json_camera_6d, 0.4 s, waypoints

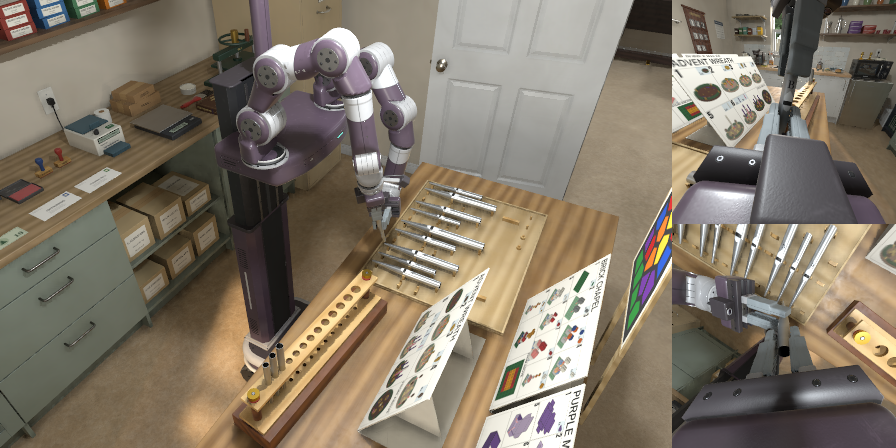R 114 -33 1416, 16 55 82, 17 80 -57, 19. L 130 -1 1473, -23 54 -81, -97 -3 26, 17. Base. Camera 1147, 0 -77 -63
{"right": {"position": [0.114, -0.033, 1.416], "rotation": [0.972, -0.232, -0.037, 0.169, 0.801, -0.574], "gripper": 0.019}, "left": {"position": [0.130, -0.001, 1.473], "rotation": [-0.117, -0.838, -0.533, -0.965, -0.030, 0.260], "gripper": 0.017}, "base": [0.000, 0.000, 0.000]}

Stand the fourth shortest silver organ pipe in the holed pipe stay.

{"right": {"position": [0.114, -0.033, 1.416], "rotation": [0.972, -0.232, -0.038, 0.169, 0.801, -0.574], "gripper": 0.008}, "left": {"position": [0.130, -0.001, 1.472], "rotation": [-0.117, -0.838, -0.532, -0.965, -0.030, 0.259], "gripper": 0.032}, "base": [0.000, 0.000, 0.000]}
